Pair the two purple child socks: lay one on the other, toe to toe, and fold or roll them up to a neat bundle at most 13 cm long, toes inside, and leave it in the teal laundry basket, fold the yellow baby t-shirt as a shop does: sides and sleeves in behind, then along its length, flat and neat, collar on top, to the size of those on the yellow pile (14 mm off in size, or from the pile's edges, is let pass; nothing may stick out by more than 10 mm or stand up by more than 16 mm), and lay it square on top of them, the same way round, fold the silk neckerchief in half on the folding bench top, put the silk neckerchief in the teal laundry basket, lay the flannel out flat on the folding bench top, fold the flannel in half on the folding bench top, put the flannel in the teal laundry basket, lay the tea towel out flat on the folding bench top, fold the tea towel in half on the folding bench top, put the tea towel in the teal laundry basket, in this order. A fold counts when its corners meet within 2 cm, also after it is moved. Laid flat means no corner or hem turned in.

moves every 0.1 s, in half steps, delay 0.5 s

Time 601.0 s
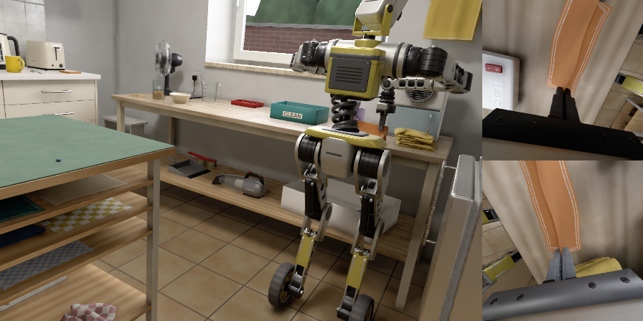C516 R674568675500600500561500579003e722506621 L644567699500600500446500416002e573501712

R500492500 L500494500
hold
hold
L500500500
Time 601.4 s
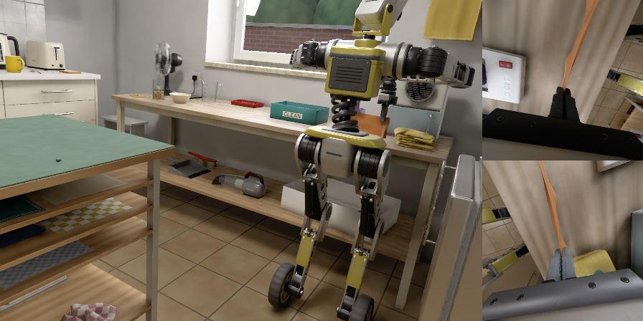C516 R674559675500600500559500580003e723501622 L643559699500600500446500416002e573497712

R500500500
hold
hold
hold
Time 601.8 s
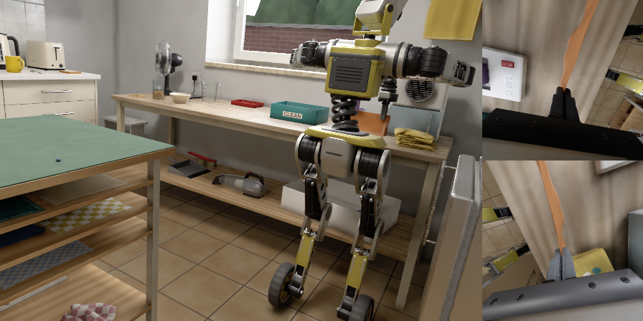C516 R674558675500600500559500580003e723501622 L643558699500600500446500416002e573497712

hold
hold
hold
hold
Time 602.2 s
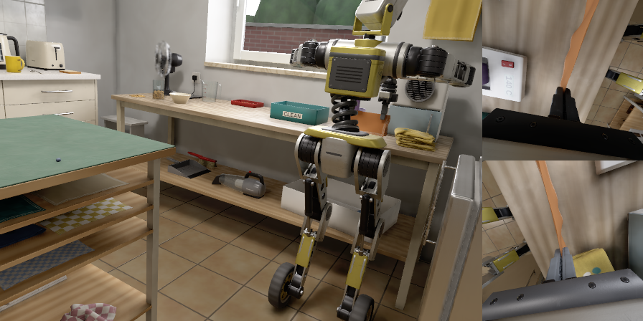C516 R674558675500600500559500580003e723501622 L643558699500600500446500416002e573497712

hold
hold
hold
hold
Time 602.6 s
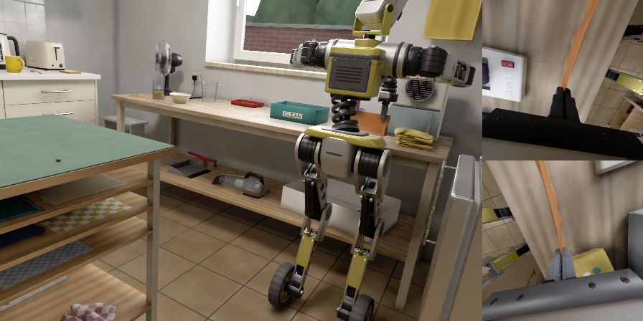C516 R674558675500600500559500580003e723501622 L643558699500600500446500416002e573497712

hold
B500500503
B500500508
B500500515
B499500522
R498500501 L498500501 B499500529
B499500536
B499500541
B499500547
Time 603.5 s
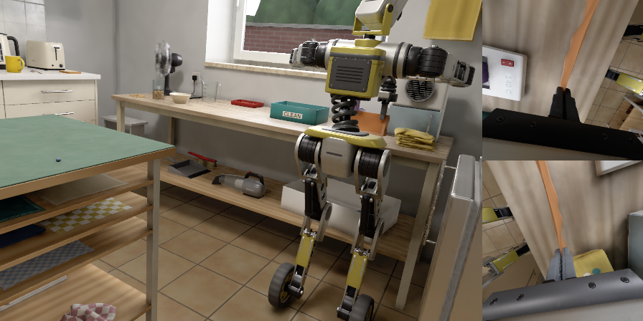C516 R673558676500600500558500581003e722501624 L642558699500600500447500415002e570497711

B499500552
B499500558
B499500563
B499500567
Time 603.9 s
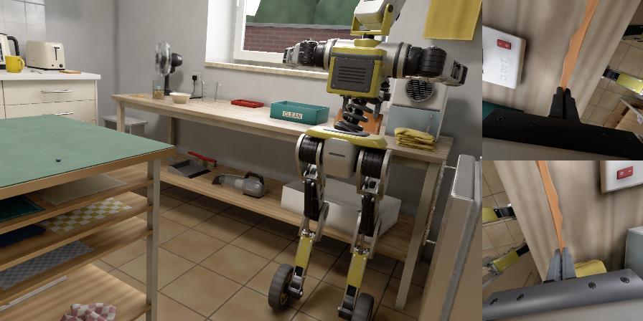C516 R665558681500600500550500586003e718501635 L632558701500600500456500410002e558497706

R497500500 L497500500 B498500570
B498500574
B498500578
B498500580
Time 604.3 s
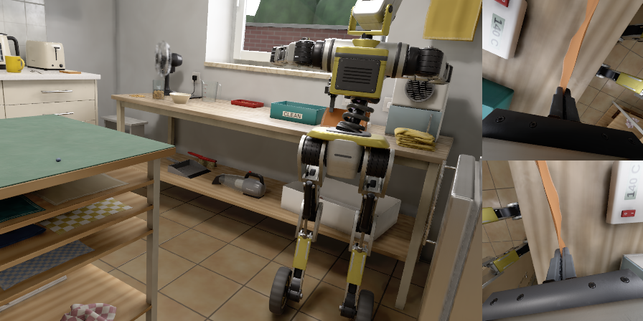C516 R650558689500600500536500593003e710501652 L614558703500600500471500404002e540497695

B498499582
L500500500500498500500 B499499584
B499500585
L500500500 B498500585
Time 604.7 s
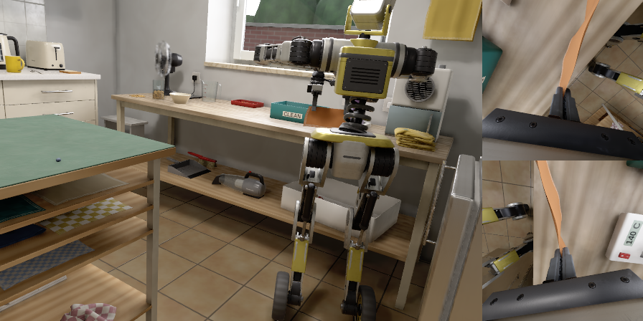C516 R625558694500600500512500599003e694501672 L587558699500600500495500400002e519497675

B498500585
B498500585
B498500584
B498500582
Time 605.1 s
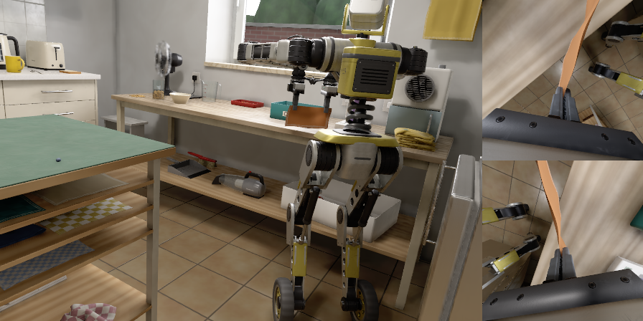C516 R604558694500600500490500599003e672501689 L565558691500600500518500402002e502497649

B498500579
B499500577
B499500574
B498500570
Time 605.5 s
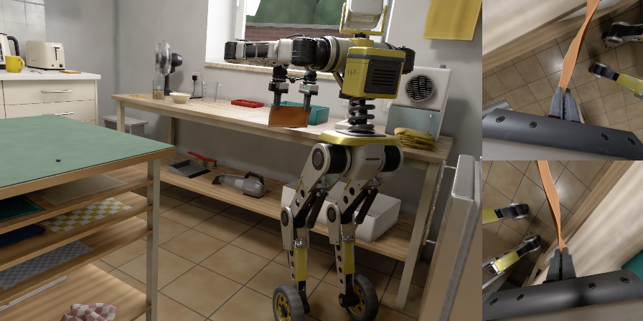C516 R576558687500600500462500592003e646501701 L540558672500600500545500411002e492497618

B498500566
B499500561
L501500502 B499500557
R500500503 B499500551
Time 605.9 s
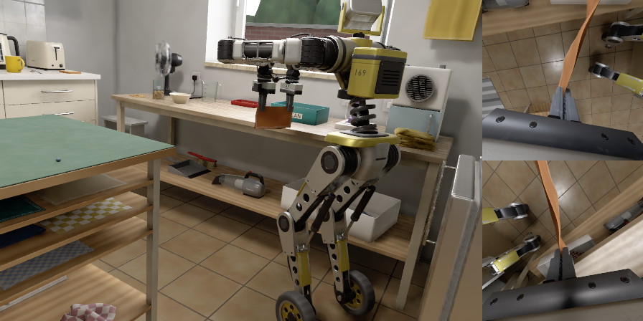C516 R555558675500600500441500581003e621501705 L524558653500600500565500424002e490497589

B499500546
B499500540
B499500534
B499500527
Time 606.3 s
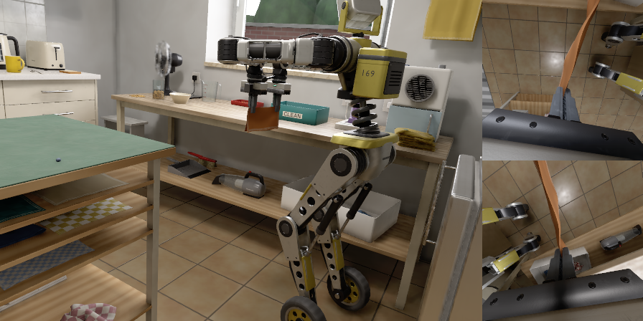C516 R541558662500600500427500569003e600501704 L514558635500600500578500437002e493497566

B500500521
R501500502 L500500503 B500500514
B500500507
B502500502
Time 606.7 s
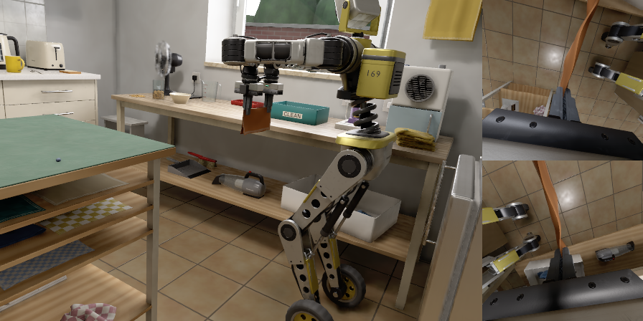C516 R534558654500600500420500560003e587501702 L511558623500600500584500446002e497497551

L500500500500502500500 B508500500
B517500500
B527500500
B536500500
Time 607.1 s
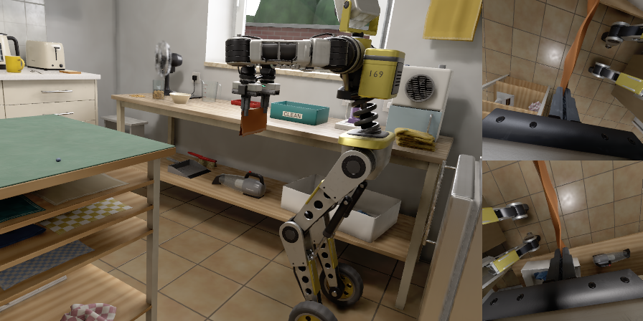C516 R531558649500600500417500555003e582501700 L509558617500600500587500451002e499497546

B543500500
B550500500
B556500500
B561500500
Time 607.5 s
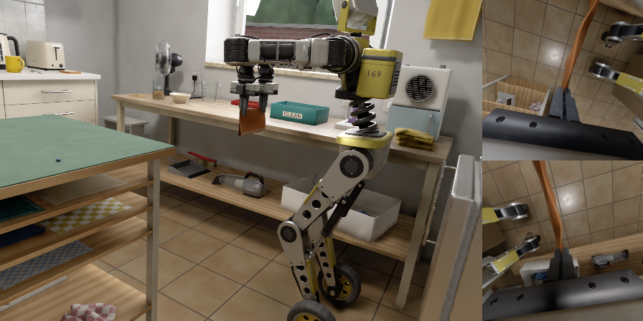C516 R527558652500600500417500555003e576501704 L505558620500600500587500451002e494497549

B565500500
B568500500
B570500500
B570500500
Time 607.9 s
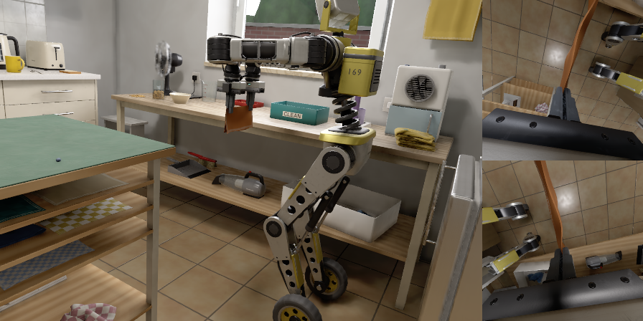C516 R510558662500600500417500555003e558501715 L488558630500600500587500451002e476497560

B569499500
B567499500
B564500499
B560501499
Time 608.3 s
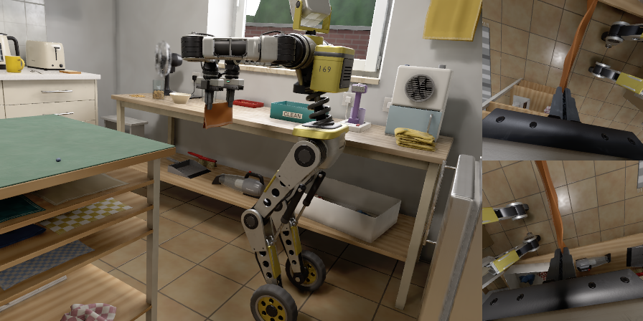C516 R486558677500600500417500555003e533501730 L464558645500600500587500451002e451497576

R502500499 B555500500
B548500500
B540500500
B532500500
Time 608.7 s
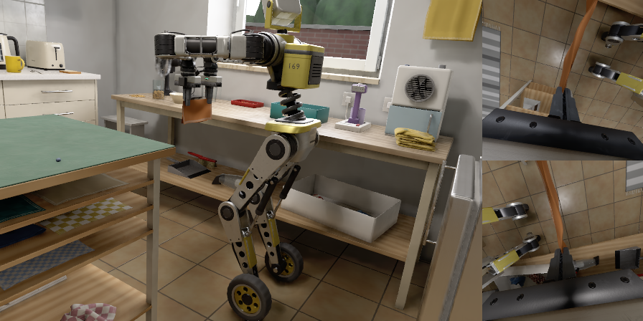C516 R460558693500600500417500555003e509501746 L439558661500600500587500451002e426497591

B524500500
B515500500
hold
B501500497
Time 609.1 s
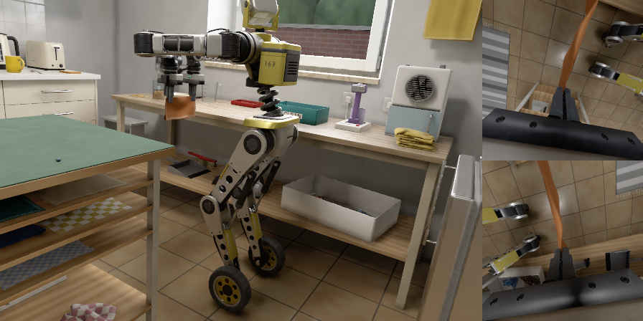C516 R439558706500600500417500555003e491501757 L417558674500600500587500450002e408497602

B500500491
B501500483
B501500477
R501500502 L501500502 B502500470
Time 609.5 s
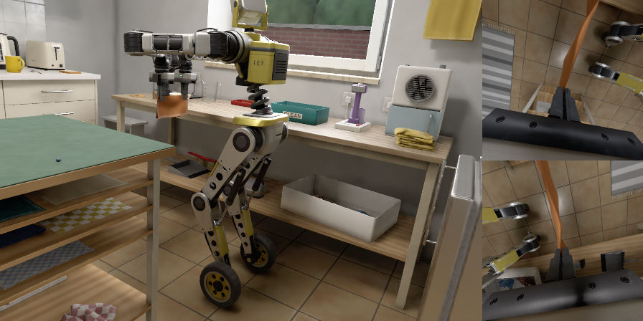C516 R433559709500600500417500555003e484501760 L411558678500600500587500450002e402497606

B502500464
B503500458
B503500452
B503500447
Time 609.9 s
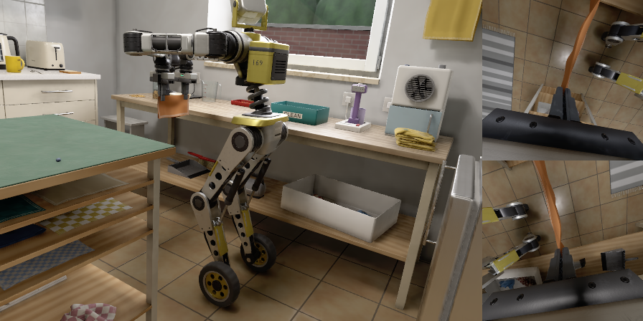C516 R436558713500600500419500559003e489501762 L413558682500600500585500447002e400497611

B503500442
B503500437
R501500502 L501500502 B504499432
B504499428
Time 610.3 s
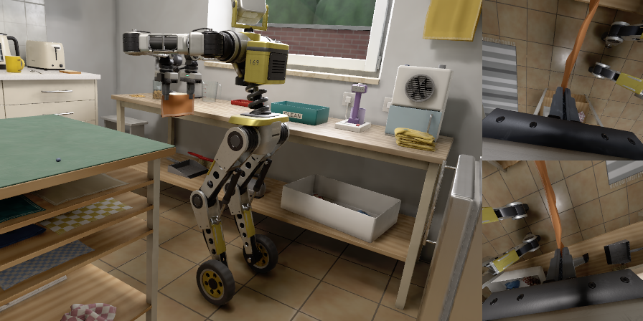C516 R442558722500600500426500567003e502501765 L416558693500600500579500438002e395497627

B504500425
B504500422
B504500419
B505500417
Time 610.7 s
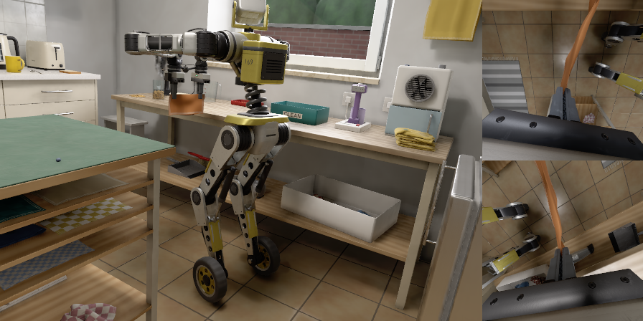C516 R455558734500600500439500579003e523501766 L424558712500600500566500425002e391497651

R500500500500502500500 B505500416
R500500500 B505499415
B504499415
B504499415
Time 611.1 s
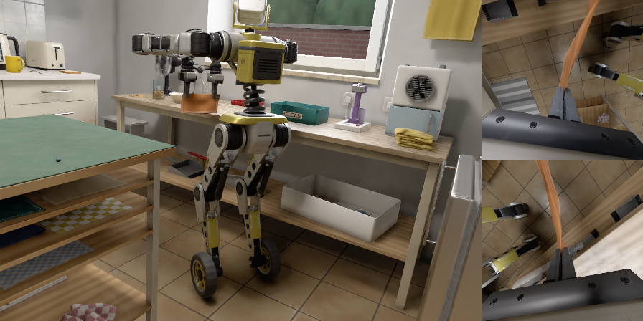C516 R474558747500600500459500591003e548501763 L439558732500600500547500412002e393497681

B504500416
B505500417
B505500419
B504500421
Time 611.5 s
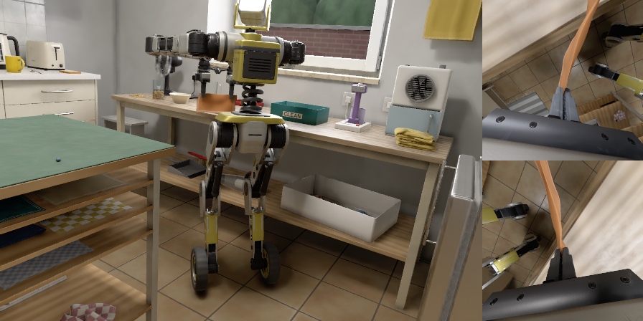C516 R498558756500600500484500599003e574501752 L460558751500600500523500403002e403497713

B504500424
B504499427
B504499431
B503500436
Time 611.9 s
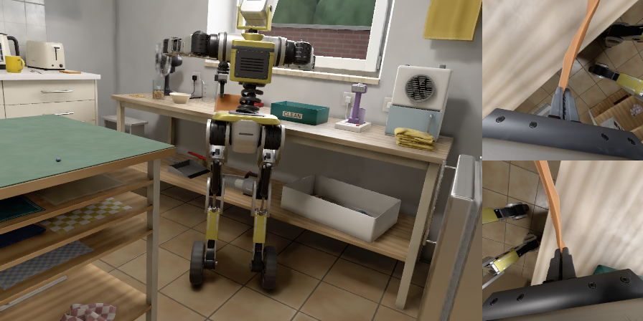C516 R523558759500600500509500600003e595501736 L485558763500600500498500400002e420497740

B503500441
R497498500 B503500446
B503500451
B502500457
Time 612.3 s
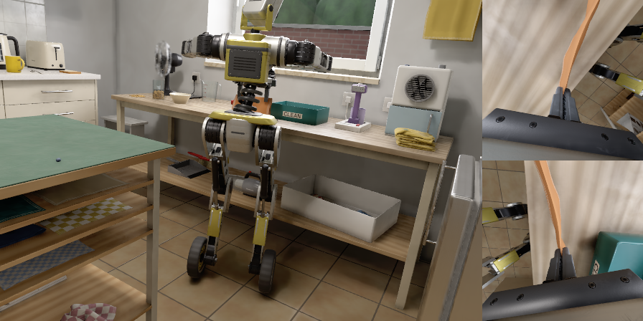C516 R546558755500600500531500595003e611501717 L509558768500600500476500403002e441497760

B502500463
L498498501 B502500469
L498500501 B501500475
B501500482
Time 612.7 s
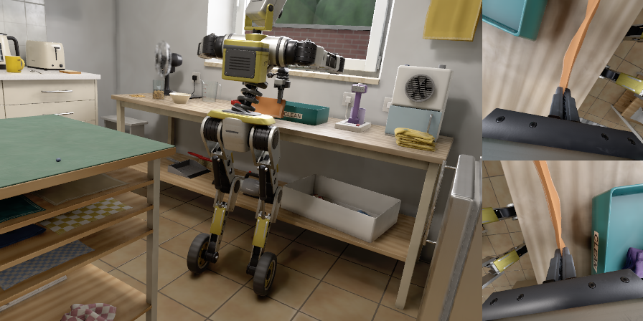C516 R562558749500600500547500588003e619501702 L529558768500600500459500409002e459497772

R498500501 L497500500 B501500489
hold
hold
R499500498500498500500
